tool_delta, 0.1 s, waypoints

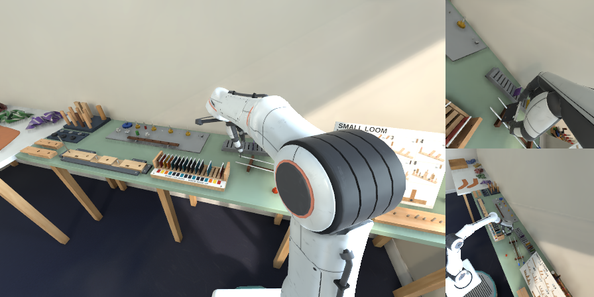R 86 486 646, 30 95 -4, 22 -3 97, 36, tips 21 27 177, 21 104 178, 9 63 95, -14 58 84, -31 58 77. Camera 643, 0 62 78, 100 0 0

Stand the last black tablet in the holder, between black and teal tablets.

R570463477500507497485t501506500i501496499m500500500r500500500l501500500
